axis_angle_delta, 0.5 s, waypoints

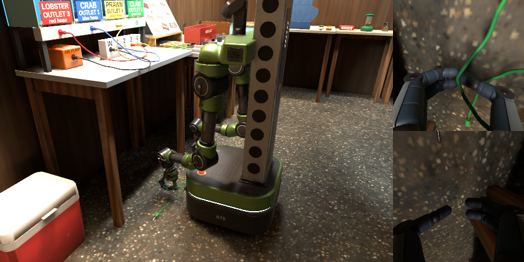R 340 -294 116, 27 -20 -94, 96 0 27, 22, tips 0 -20 130, 12 20 130, -12 19 131. L 397 82 48, 28 -1 -96, -96 1 -28, 0, tips 0 9 130, 12 -8 131, -12 -7 130. Base. Camera -332 1355 1108, 35 -84 -42, -92 -39 1

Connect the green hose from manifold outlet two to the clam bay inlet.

right position: 0.0 0.0 0.1; thumb: 0.0 0.1 0.0; index: 0.0 -0.1 0.0; middle: 0.0 -0.1 0.0
left position: 0.0 0.1 -0.6; rotation: 0.34 0.94 -0.09 0.6; thumb: 0.0 -0.8 -0.5; index: 0.0 0.4 -0.2; middle: 0.0 0.4 -0.1
base: 0.0 0.0 0.0
